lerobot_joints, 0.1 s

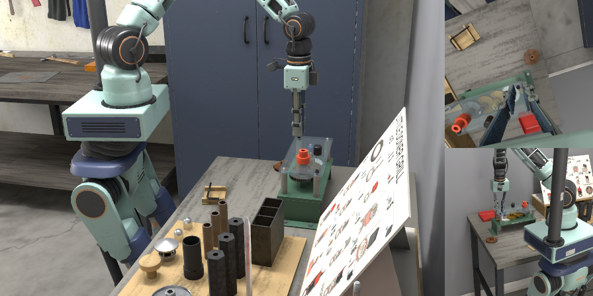R joints -46 43 -49 110 43 48 166, 491 67 166, 1 0 -100, 23 97 0, 19. Torso joints 417. Base. Camera 490 -1288 672, -15 91 -38, 99 14 -5
{"j1.pos": -45.5, "j2.pos": 42.6, "j3.pos": -48.6, "j4.pos": 109.6, "j5.pos": 43.4, "j6.pos": 47.8, "j7.pos": 166.5, "grip.pos": 14, "t1.pos": 417.3, "forward.pos": 0.0, "left.pos": 0.0, "turn_left.pos": 0.0}

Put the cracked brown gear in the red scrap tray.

{"j1.pos": -52.2, "j2.pos": 41.6, "j3.pos": -52.7, "j4.pos": 111.9, "j5.pos": 44.9, "j6.pos": 48.5, "j7.pos": 165.0, "grip.pos": 30, "t1.pos": 417.1, "forward.pos": 0.1, "left.pos": 0.0, "turn_left.pos": 0.0}
